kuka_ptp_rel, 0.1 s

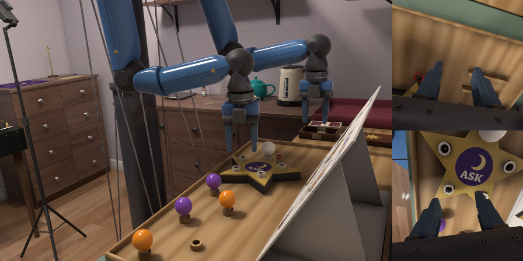R joints -17 -2 103 0 -101 84, 407 -116 112, 0 1 -100, 92 38 0, 56. L joints -6 13 87 0 -101 -75, 516 165 128, 0 -1 -100, 99 15 0, 48. Torso joints 831. Base. Camera 821 -860 417, -58 76 -29, 81 59 -7

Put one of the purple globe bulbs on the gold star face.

R: PTP_REL {A1 2.50, A2 -1.04, A3 1.00, A4 -0.21, A5 -0.22, A6 -12.72}
